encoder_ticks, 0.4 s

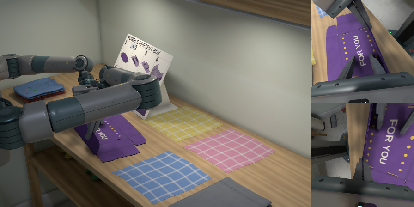R joints 98 30 -102 106 -61 80 -1, 474 -81 834, -39 13 -91, 87 -29 -41, 2. L joints 80 31 -81 93 -69 75 -59, 577 21 822, -27 -51 -82, -89 46 0, 54. Torso joints 565. Base. Camera -564 -1524 1754, 64 65 -41, 71 -71 -3
3162,2391,887,3260,1349,2956,2042,2,2954,2397,1130,3103,1260,2904,1372,54,565,0,0,2048

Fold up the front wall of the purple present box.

3181,2394,879,3309,1302,2932,2090,3,3009,2307,1123,2964,1275,2978,1366,63,565,0,0,2048
